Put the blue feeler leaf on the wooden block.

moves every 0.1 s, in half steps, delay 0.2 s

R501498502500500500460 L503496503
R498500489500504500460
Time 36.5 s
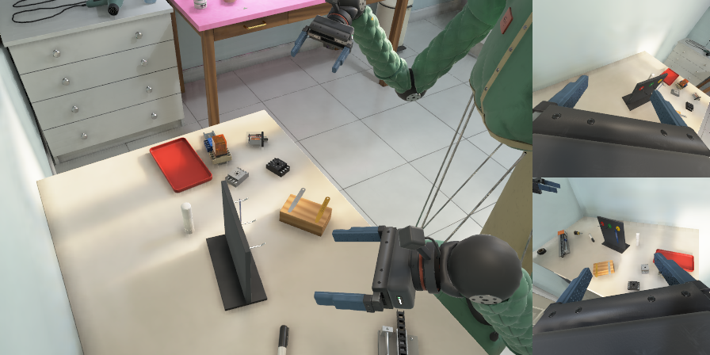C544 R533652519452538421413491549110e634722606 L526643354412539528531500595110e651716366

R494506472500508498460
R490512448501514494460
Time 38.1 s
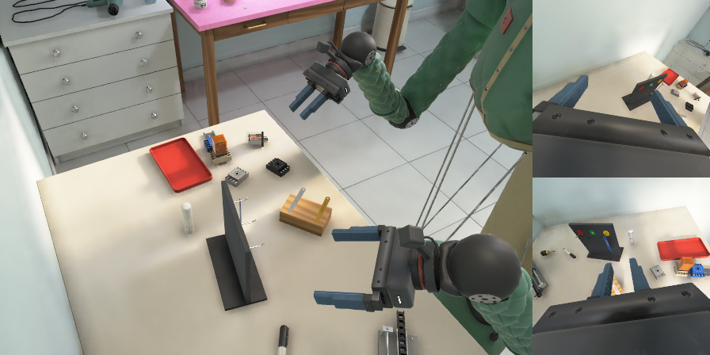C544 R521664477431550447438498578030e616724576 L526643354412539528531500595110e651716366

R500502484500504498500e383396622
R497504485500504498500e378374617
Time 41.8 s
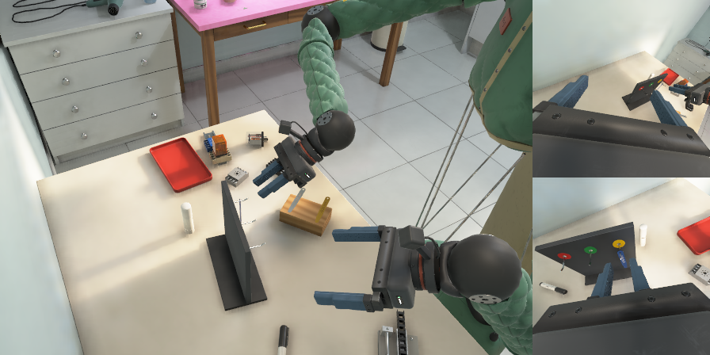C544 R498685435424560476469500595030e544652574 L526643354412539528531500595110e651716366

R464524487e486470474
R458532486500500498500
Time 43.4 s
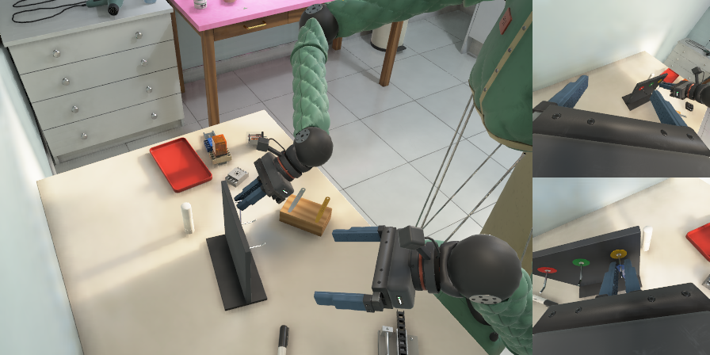C544 R487694431424561477470500596013e542648569 L526643354412539528531500595110e652716366

R503496503500500500497
R507496504500500500505
R511496505
R513496505
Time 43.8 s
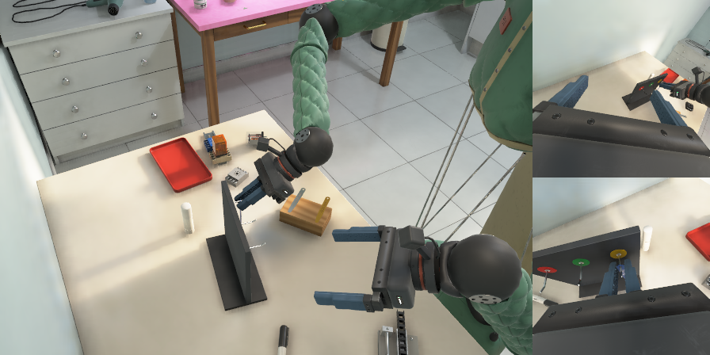C544 R487694431425561477470500596013e542648569 L526643354412539528531500595110e652716366

R515494506
R515492506
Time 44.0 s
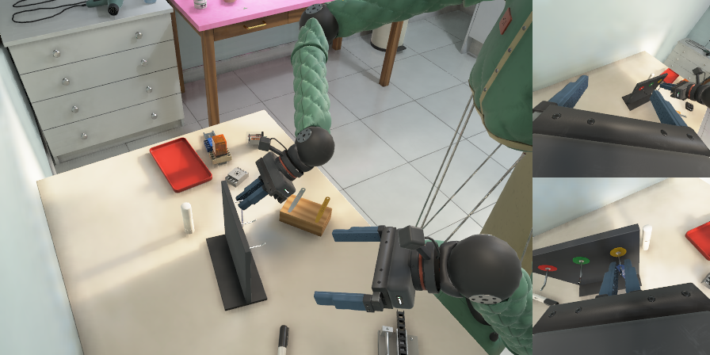C544 R488694431424561477470500596013e543649569 L526643354412539528531500595110e652716366

R515490506
R515490506
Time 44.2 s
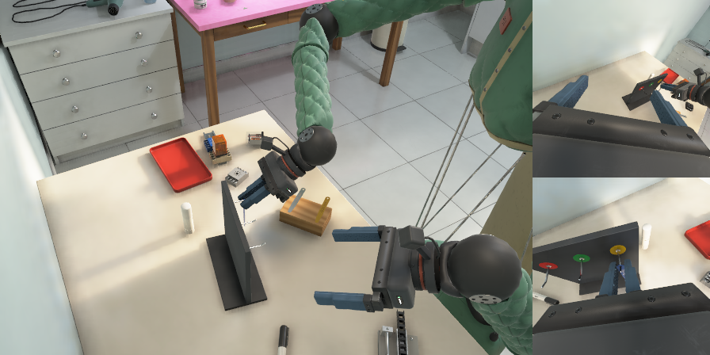C544 R490693432424561477470500596013e543649570 L526643354412539528531500595110e652716366

R519488507
R524486510498500500500e499498504
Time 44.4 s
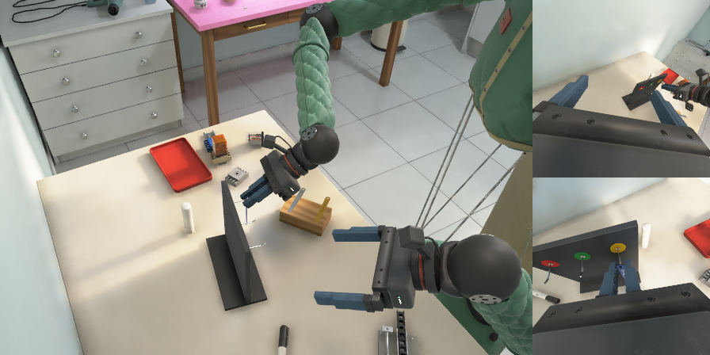C544 R491692432424561477470500596013e543649570 L526643354412539528531500595110e652716366

R530488513490504498500e505510512
R535492517480510491500e516532520
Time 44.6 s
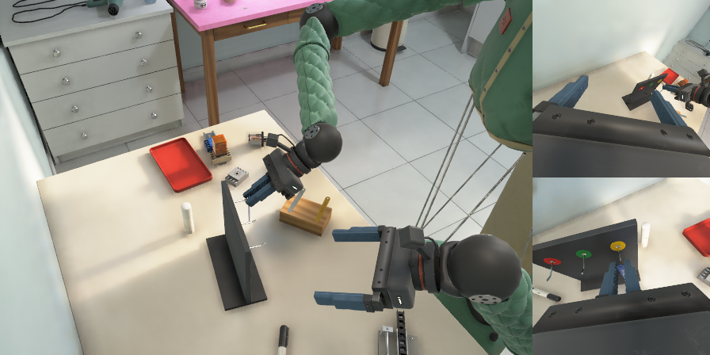C544 R493691433425561476470500595013e543648572 L526643354412539528531500595110e652716366

R542496520461520481500e532564530
R547502526447528473500e548588540
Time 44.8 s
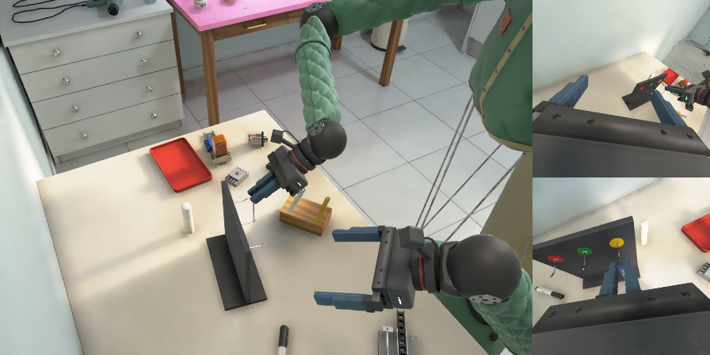C544 R496691434425561475472505596013e543649573 L526643354412539528531500595110e652716366

R552508533437536464500e563608546
R555512536434540460500e576616545
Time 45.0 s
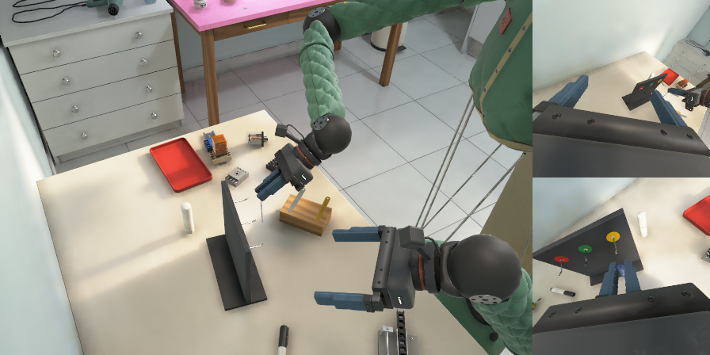C544 R501691437429564470484527595013e549659579 L526643354412539528531500595110e652716366

R553516537436542456500e583614538
R553518537439542455500e589610531 L502496500
